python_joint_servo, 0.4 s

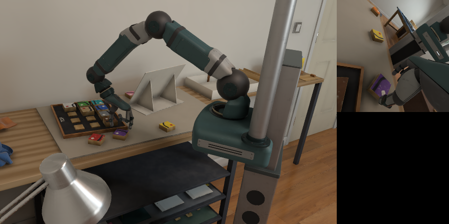R joints 0 54 84 81 169, 503 -9 68, -4 12 -99, -99 -16 2, 44, tips 15 6 124, 15 87 125, 7 44 74. Torso joints 660. Base. Camera -82 1109 708, 29 -86 -41, -93 -35 8
arm.servo_j([0.002, 0.942, 1.468, 1.411, 2.942])
arm.gripper.move(0.044)
arm.move_thumb(0.015, 0.006, 0.124)
arm.move_index(0.015, 0.087, 0.125)
arm.move_middle(0.007, 0.044, 0.074)
torso.move(0.660)
base.move(0.000, 0.000, 0.000)

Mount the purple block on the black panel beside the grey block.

arm.servo_j([0.003, 0.959, 1.462, 1.399, 2.939])
arm.move_index(0.015, 0.088, 0.125)
